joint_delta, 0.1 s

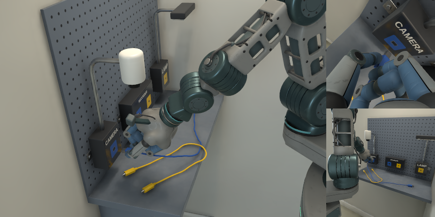R joints 37 -82 10 127 26 6 117, 606 107 928, 68 7 -73, 11 -99 1, 12, tips 0 -9 158, -14 0 131, 0 21 160, 23 0 97. Torso joints 535. Base. Camera 208 717 1464, 38 -78 -50, -91 -40 -7

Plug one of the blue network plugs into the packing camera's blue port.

R499511508489493498493488t500505498i498500498m500492497r500500502 B500500500
